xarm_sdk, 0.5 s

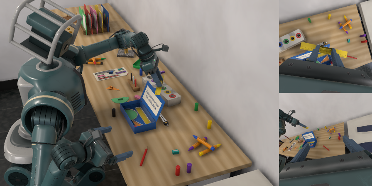R 305 -352 263, 73 62 -29, 58 -78 -23, 110. L 479 85 230, 42 -8 -90, -21 -98 -1, 39. Base. Camera 343 -1237 1020, 3 84 -54, 100 -4 0
right.set_servo_cartesian([304.6, -351.8, 263.4, -142.0, -68.5, 0.6])
right.set_gripper_position(850)
left.set_servo_cartesian([479.0, 84.7, 229.6, -179.6, -25.4, -12.1])
left.set_gripper_position(300)
base.move(0.0, 0.0, 0.0)

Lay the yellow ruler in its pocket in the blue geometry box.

right.set_servo_cartesian([304.7, -351.8, 263.3, -142.1, -68.5, 0.6])
left.set_servo_cartesian([421.2, 115.1, 114.7, -180.1, -24.9, 13.6])
left.set_gripper_position(224)
base.move(-0.2, 0.0, 0.0)
